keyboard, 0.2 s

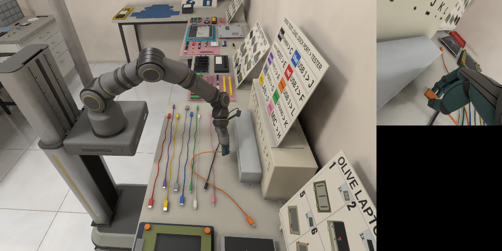R 115 726 631, 5 100 0, -4 0 -100, 11, tips 13 23 104, 20 47 105, 5 46 105. Base. Camera 776, -4 67 74, 100 5 0

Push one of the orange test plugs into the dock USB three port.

> d12 f3 s10 e1 x11
